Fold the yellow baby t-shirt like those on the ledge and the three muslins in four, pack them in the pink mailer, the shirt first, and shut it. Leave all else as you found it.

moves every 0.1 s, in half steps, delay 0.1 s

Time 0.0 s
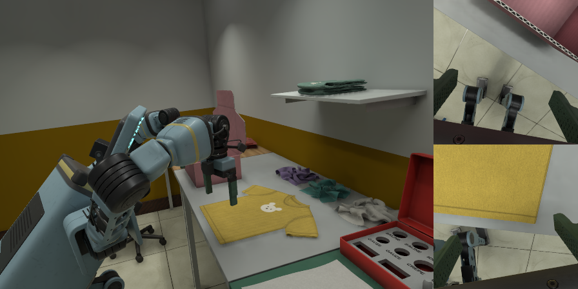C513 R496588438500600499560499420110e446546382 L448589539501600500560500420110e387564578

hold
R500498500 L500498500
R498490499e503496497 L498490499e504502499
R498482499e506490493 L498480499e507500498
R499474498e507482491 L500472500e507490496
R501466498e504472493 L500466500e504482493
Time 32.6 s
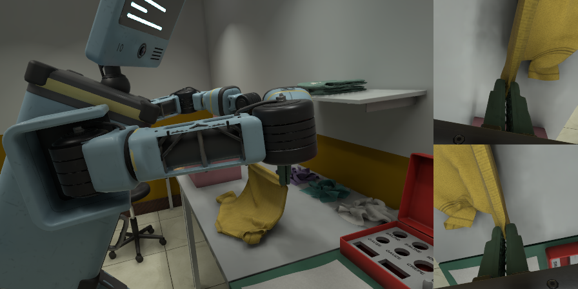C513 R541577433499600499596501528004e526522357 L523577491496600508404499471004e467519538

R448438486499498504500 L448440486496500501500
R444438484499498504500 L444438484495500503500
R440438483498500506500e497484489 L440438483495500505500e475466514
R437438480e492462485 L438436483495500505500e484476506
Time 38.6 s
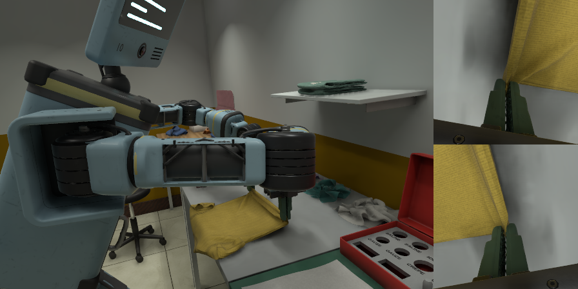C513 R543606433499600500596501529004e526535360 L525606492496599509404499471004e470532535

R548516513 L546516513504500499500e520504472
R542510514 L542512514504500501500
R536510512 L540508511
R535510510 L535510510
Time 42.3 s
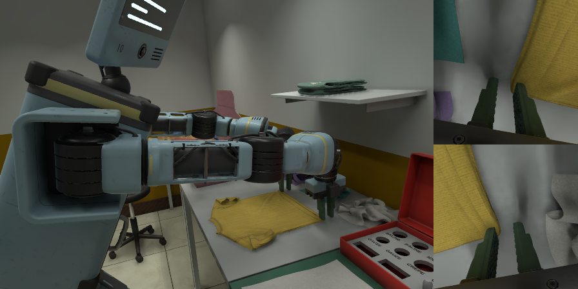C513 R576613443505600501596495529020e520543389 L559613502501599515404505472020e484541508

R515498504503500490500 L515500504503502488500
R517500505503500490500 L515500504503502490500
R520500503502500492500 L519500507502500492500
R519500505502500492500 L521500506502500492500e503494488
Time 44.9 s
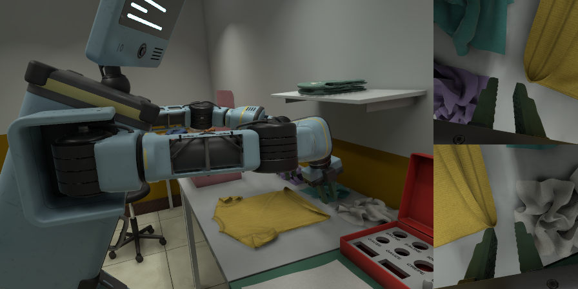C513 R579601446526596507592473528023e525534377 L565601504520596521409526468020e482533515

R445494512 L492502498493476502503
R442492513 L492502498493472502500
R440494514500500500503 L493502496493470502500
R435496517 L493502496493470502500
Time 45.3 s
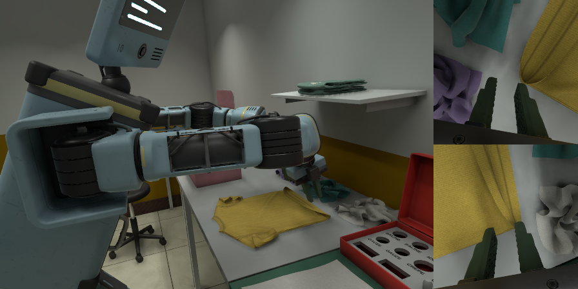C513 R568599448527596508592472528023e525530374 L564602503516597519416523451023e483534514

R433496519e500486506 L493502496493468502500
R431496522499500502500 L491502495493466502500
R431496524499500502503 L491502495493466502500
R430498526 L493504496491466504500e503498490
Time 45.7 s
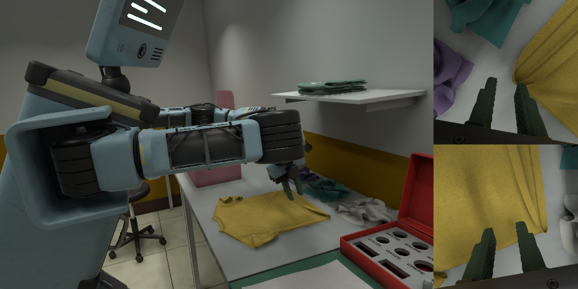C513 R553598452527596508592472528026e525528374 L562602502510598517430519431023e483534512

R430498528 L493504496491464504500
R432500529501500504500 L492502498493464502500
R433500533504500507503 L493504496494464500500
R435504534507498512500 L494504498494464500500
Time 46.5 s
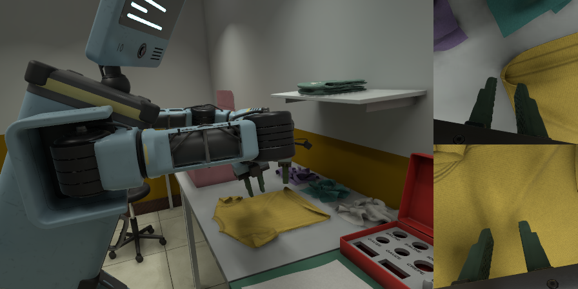C513 R524598466516598514594481527032e523530382 L559604501501600509475509404023e484536511

R444508538510498515503 L494504498496468501500
R448510539508498515500 L494504498496470501500
R452512539509498513500 L497506497496472501500
R454512537507498512500 L496506499496472499500
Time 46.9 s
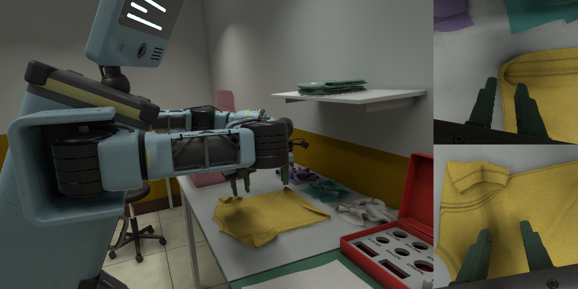C513 R512600474505598521596490528035e522535387 L558605500500600505499505400023e483537512

R459512534507498512500e489518524 L497506497496474499500
R464510533507500510500e490514522 L496504499496478499500
R467510530506500508500e491514518 L498504499496480501500
R472510525506498508500e491514516 L498504499496482501500
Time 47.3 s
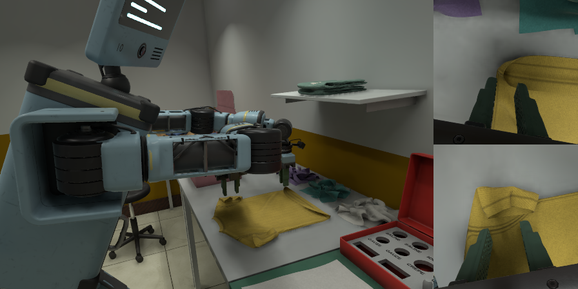C513 R503603482496596526596497528035e519539392 L557606500500600502519502402023e482538514

R478508521504498507500 L499504498498486499500
R488504513 L500502500500492500500
hold
hold
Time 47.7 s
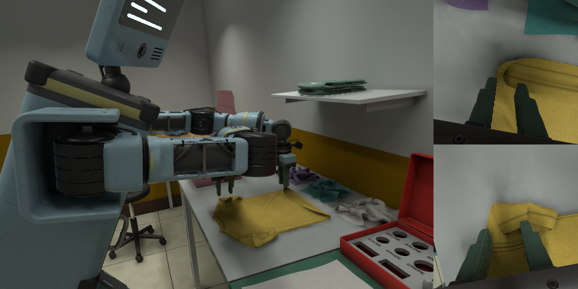C513 R498605486491595529596500529035e518541395 L557607500500600500529500404023e482539514

hold
R502506501 L500506500
R503514503 L500514500
R503522503 L501522498
R503524503 L501524498
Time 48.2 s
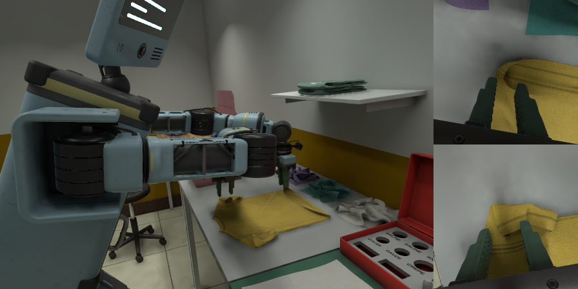C513 R498606487491595529596500529035e517542396 L557608500499600500529500404023e482539513

R504522501 L499522498
R502518501 L500518500
R500516500 L500516500
R500512500 L500514500
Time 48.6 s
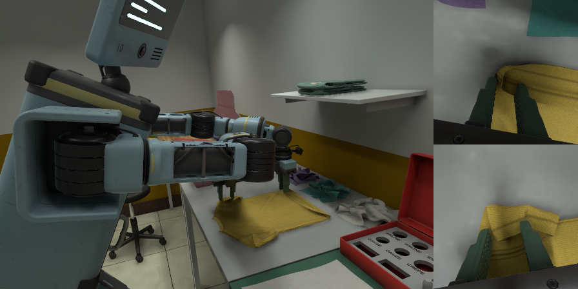C513 R499611487491595529596500529035e517545396 L557613499499600500529500404023e482542512

R500508500 L500508500
R500506500 L500504500
hold
hold
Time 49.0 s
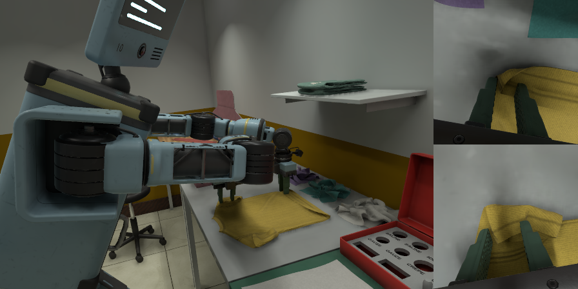C513 R499613487491595529596500529035e516546396 L557615499499600500529500404023e482543511

hold
R502500501500500500493
hold
hold
hold
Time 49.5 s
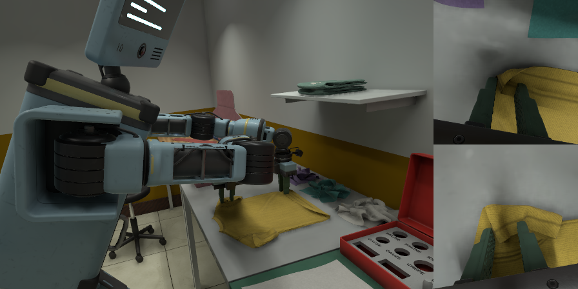C513 R499613487491595529596500529028e516546396 L557615499499600500529500404023e482543511

R501500502500500500494 L500504500500500500493
L501504498
R502500501500500500494 L501506496500500500494
R502500501 L502504494
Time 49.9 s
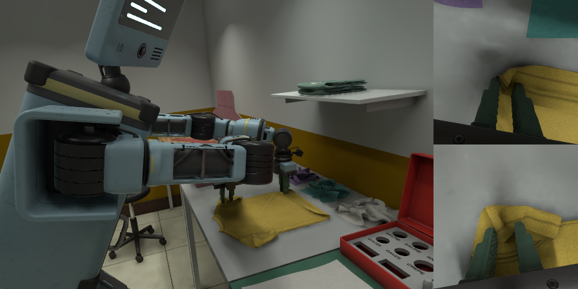C513 R499613487491595529596500529016e516546396 L557615499500600500529500404011e482543511

R504500501500502500494 L502504494500500500495e503494497
L502504492500500500495
R502500501500500500495 L502504494
R504500501502498501495
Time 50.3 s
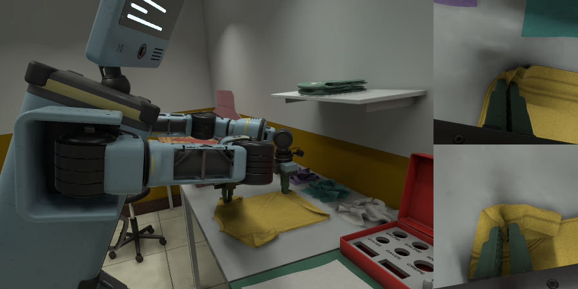C513 R500613487491595529596500528003e516547396 L557615498500600500529500404002e483542510

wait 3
R500500500
hold
hold
R503492497
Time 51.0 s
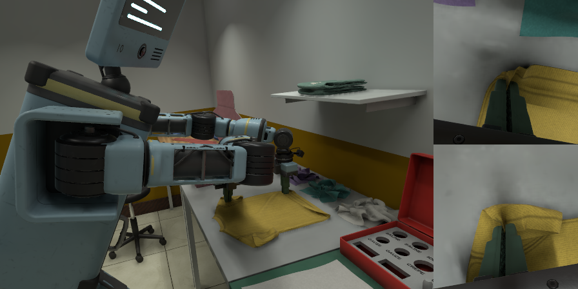C513 R500613488491595530596500529003e516547396 L557615497500600500529500404002e483542510

R505484491502500501500 L501502498
R504478487506502502500 L501498498
R504476485506502502500 L501496498
R505472483506500502500 L501492498
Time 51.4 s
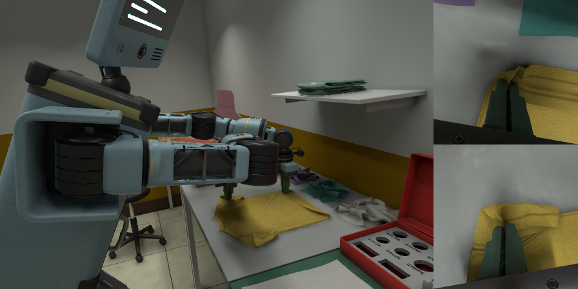C513 R501609485491594532596500528003e518546393 L557614497500600500529500404002e483542510

R507472483506498502500e514484471 L501492498
R507472483507500504500e513486468 L501492498
R505474483505500504500 L501492498
R504478487506500502500 L501492498
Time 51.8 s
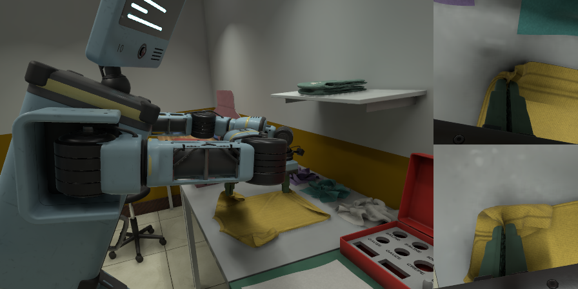C513 R502603482489592536596500528003e521543387 L558612497500600500529500404002e483541510

R503484490 L501496498
R502490494502500501500
hold
hold
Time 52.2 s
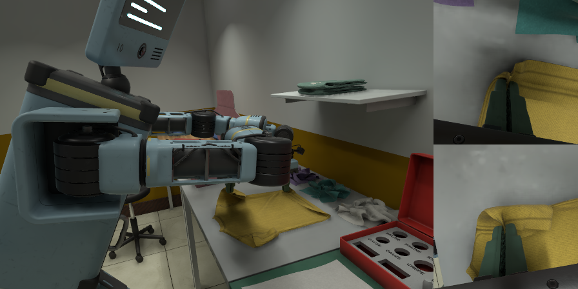C513 R503600480488592539596500529003e522542383 L558612497500600500529500404002e483541510

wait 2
R503492490 L500498500502500501500
R508484479 L500496500502500499500
R512476472 L501494498502500499500
R511476468 L499496496502500499500
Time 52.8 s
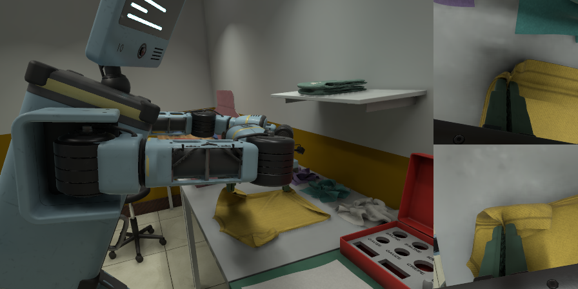C513 R504598477488592538596500529003e523541381 L558611496500600501529501404002e483540510

R512476464 L502494494504500499500
R513478460 L502492494504500499500
R516484459e508484457 L503492490504500499500
R516492457 L503492490507500498500
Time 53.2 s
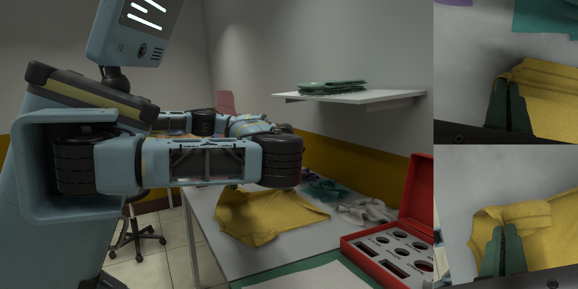C513 R506593469488592539596500529003e525538373 L558610495501600504529503404002e484539510

R514500456 L504490487511500497500
R514506456 L505488483516502494500
R514512458 L507488475521502493500
R513516460 L509488469523502492500
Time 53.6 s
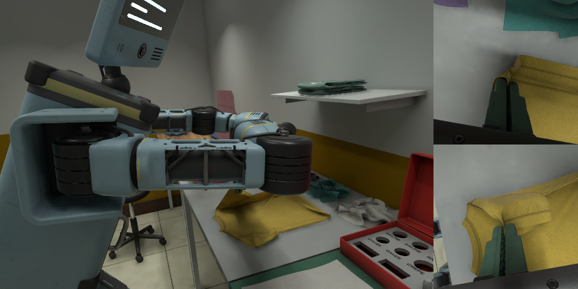C513 R510593460488592539596500529003e526537363 L559607492504599513528511405002e484537509

R512518464 L511490468523502492500
R512518466 L508494471523504492500
R508520471502500501500 L508500473523504492500
R507520475 L507504475523504492500
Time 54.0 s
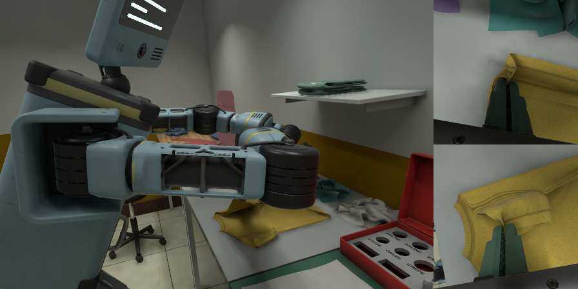C513 R512597452488591539596500529003e526539355 L561606485511595530527526407002e487535502

R508520479502500501500e497506474 L506506477522504494500
R507522481502500501500e496508476 L506506479520504495500
R504522485502500501500e495510480 L505510481518504495500
R504520487502500501500e496510484 L504510485516504494500
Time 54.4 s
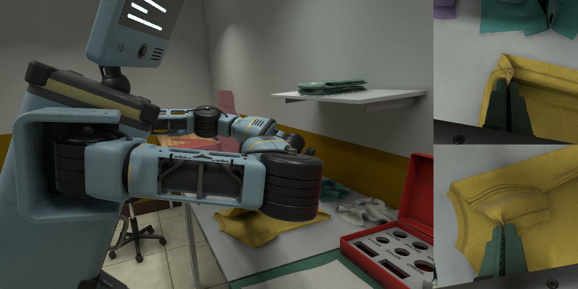C513 R514601448488591540596500529003e525542349 L563607480516588544526539412002e488536493

R503516490502500501500e497508489 L504510487514504496500
R502514494 L503508490511502497500
R501508496 L502502492507502498500
R501504498
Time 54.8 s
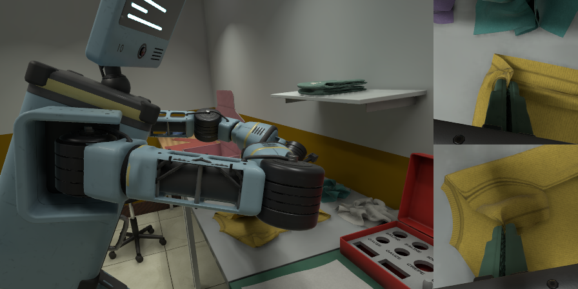C513 R514605446487590541596500529003e524544347 L563608478520583552526547415002e489538487

L500500500
hold
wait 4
R500504500 L499502502
R501510498 L499506504
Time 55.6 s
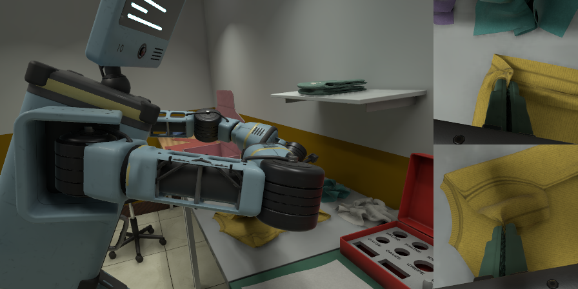C513 R514605446487590541596500529003e524544346 L563608478520583552525547415002e489538486

R501514496 L499508504
R503516497 L499508504
R501516496 L498508506
R501516496 L498510506
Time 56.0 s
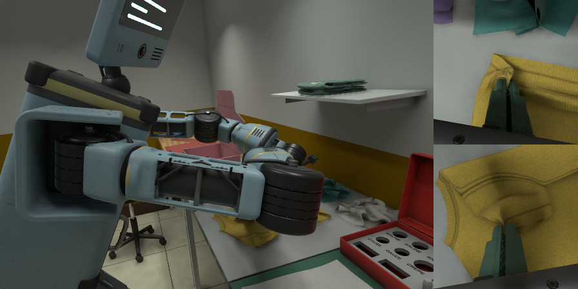C513 R515608445487590541596500529003e523545346 L563610478520583552525547415002e489539487

R501514496 L499508504
R501512498 L499506504
hold
hold
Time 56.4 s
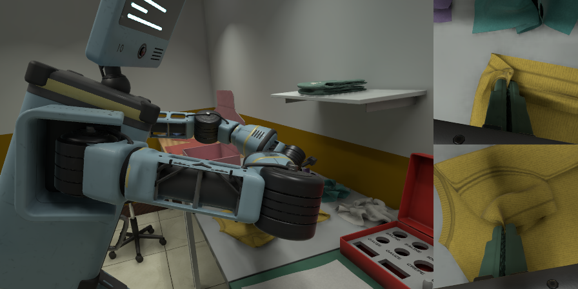C513 R515611444487590541596500529003e523547346 L563611479520583552525547415002e489540487

hold
hold
R500500500500500500513 L500500500500500500514
hold
hold
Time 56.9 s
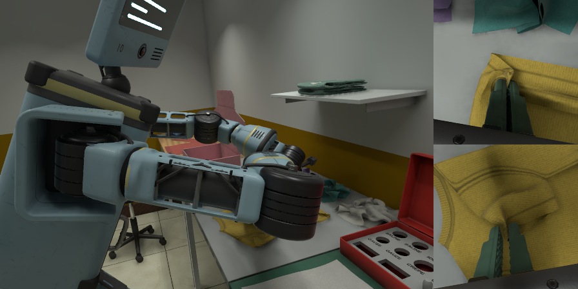C513 R515611444487590541596500529015e523547346 L563611479520583552525547415009e489540487

hold
R500500500500500500507 L501502498
hold
hold
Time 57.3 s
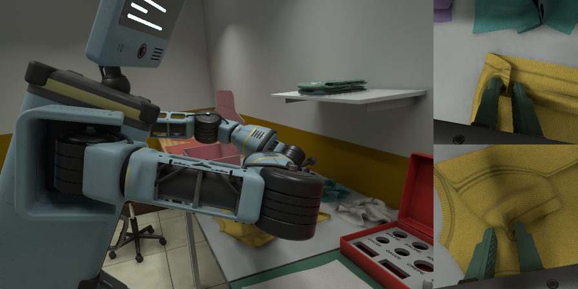C513 R515611444487590541596500529023e523547346 L563611479520583552525547415016e489540487

hold
R500498500500500500505 L501500496500500500504
R501496498 L502500492
R503494497500500500504 L503498490500500500504
R504490495 L504494487
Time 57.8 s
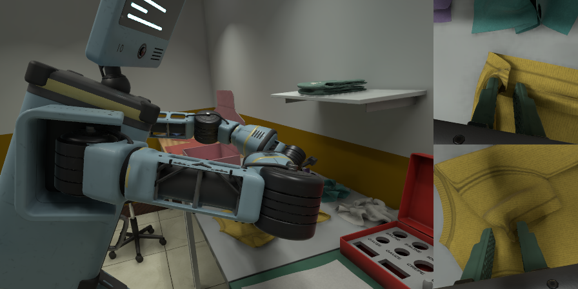C513 R515610444487590541596500529028e523547345 L563611478520583552525547415020e489540486

R502486492 L504490485498498501500
R501482490 L503486488494498500500
R503476488500500500503 L500482492492500500500
R506470487 L500476494492500500500e502474515
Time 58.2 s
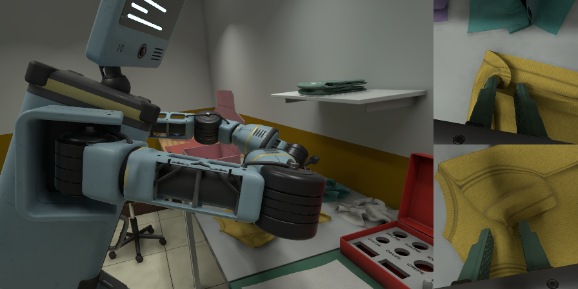C513 R515607443487590541596500529032e523545344 L564609476519584551526545415022e489539484

R506464485 L498470491490498499503
R507456483e500474479 L496462491490498499503
R506464485e500474484 L495470495492498500500
R502482494 L496486499
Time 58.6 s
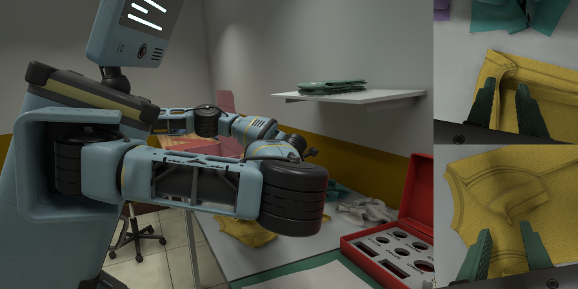C513 R517600439488590541596500529035e523541340 L563603474520587545527539412025e489534488

L500498500
hold
hold
hold
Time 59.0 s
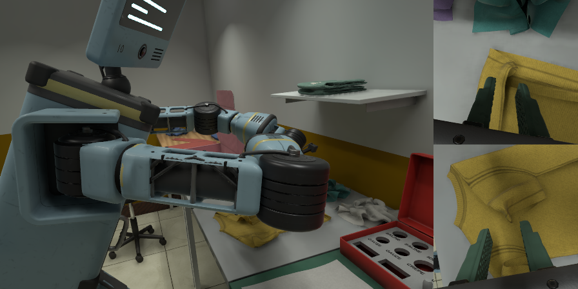C513 R517597439487590541596500529035e523539339 L563601474519588543527538411025e489533490

R500500500
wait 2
R511500491499504502500 L491498504498504501500
R521500483497510503500 L481496507495510503500
R527500476493512502500 L476494512495512505500
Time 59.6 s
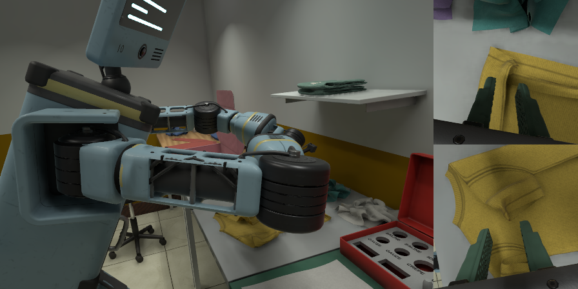C513 R518598437487590541596501527035e523539338 L562601474520589542525537410025e489532491

R530500475493514502500 L472496511495514505500
R535500472493516504500 L468494510492514506500
R537500471491518504500 L467494507492516506500
R539500471491520504500 L465494505492518506500
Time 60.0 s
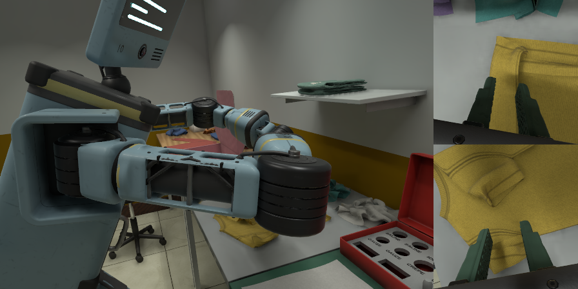C513 R525597432490592537599505516035e522538335 L555600476520591535514533407025e487529503

R541500472490522506497 L463494504492520508503
R545500473490522506500 L462492502490520507500e480484548
R546500477488522505500 L461494499490520507500e479484546
R547500482488524507500 L459494497490522507500e480488542
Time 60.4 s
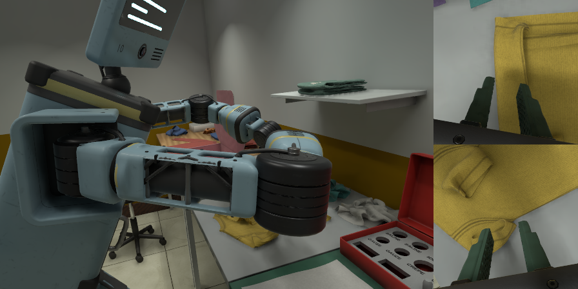C513 R535597426492594532600509499032e522537333 L548598477521594526498527404028e483526513

R545500488488526507500 L458496495489524509500
R545500494486528506500 L458496493489524509500
R545500502486528504497 L457496490487524509503
R549502511489530503500e512488541 L456498488488526507500
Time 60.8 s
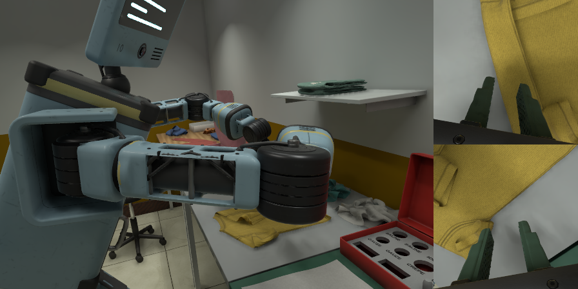C513 R544597424493597524597513478029e523535337 L538598475518597515480518404029e479525522

R549504518491532504500 L455500483488530507500
R552506523491532504500 L455500475488532505500
R554510523489534503500 L455500469489534503500
R553512525489534501500 L455500459489536501500e489500516
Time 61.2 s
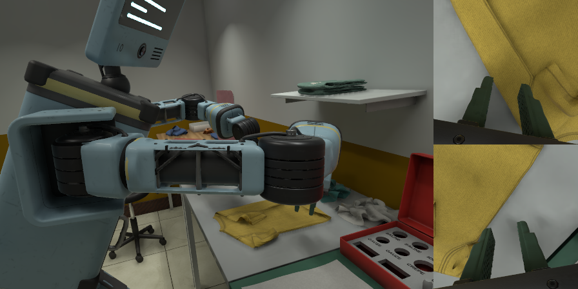C513 R555598428495598518588513455029e525534347 L529597471516599502458509410031e474525529

R549512526489534501496 L458500451487536501503e496500505
R545512525489534501500 L461500446487536501500
R542512526489532501500 L464500442487534501503
R533514524491532502500 L470500442489534501500
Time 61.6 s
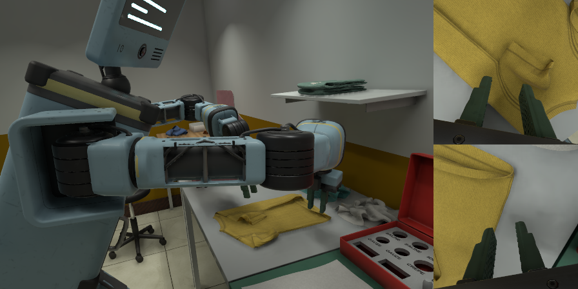C513 R566601433498599511574509433025e526535361 L520597460515598489435501424035e473526531

R524512519491530502500 L477500442490534499500
R519510516494526500500 L484500446490532499500
R516508517494524500500 L489502449492528500500
R514508516496522499500 L494504453494524498500
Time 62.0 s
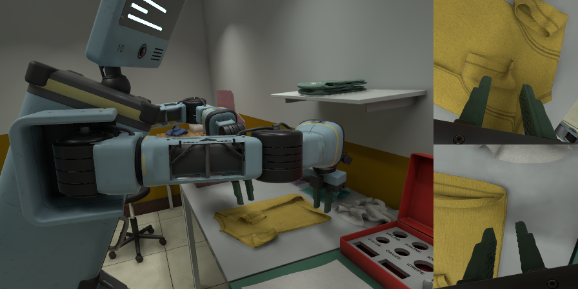C513 R571603437498600505558505419025e525536373 L515597448511597479419497442035e475529528

R510510517496520499500 L496508453495522496500e516506473
R508510515496520499500 L498512454497518495500
R506508514496518499500 L500514454497518495500
R505508512498516499500 L502516457497516497500
